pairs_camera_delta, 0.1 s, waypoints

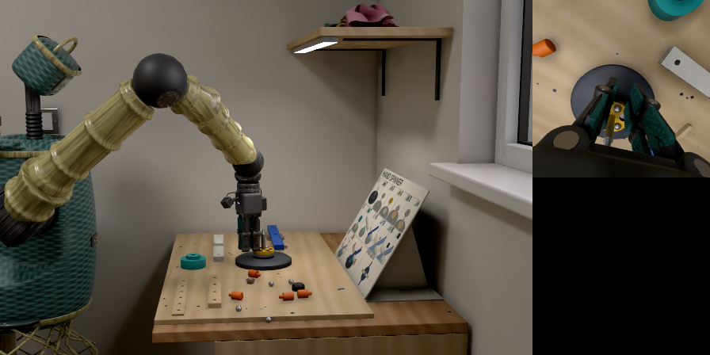R -48 185 1906, 1 99 14, -33 -13 94, 21. Camera 519, -1 -99 -14

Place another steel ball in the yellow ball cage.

position x=+0 y=-5 z=-5 rotation rx=-0.1 ry=+0.1 rz=+0.3
